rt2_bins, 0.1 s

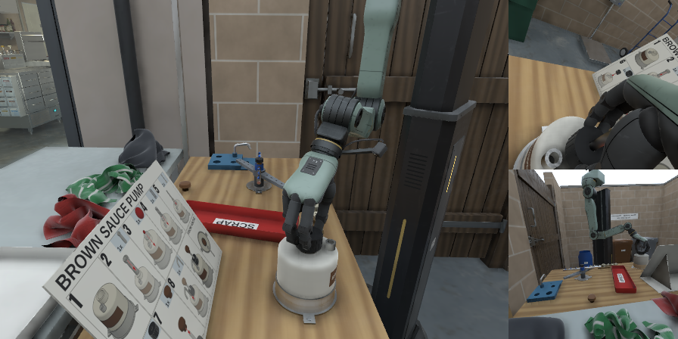R -27 473 159, -1 0 -100, -1 100 0, 48, tips 18 21 148, 31 87 150, 8 89 149, -13 49 74. Base. Camera -317 974 531, 62 -69 -38, -74 -67 1

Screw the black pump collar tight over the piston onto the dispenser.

0 128 127 128 128 128 106 182 128 128 128 128 128 128 128 128 128 128 129 127 128 128 128
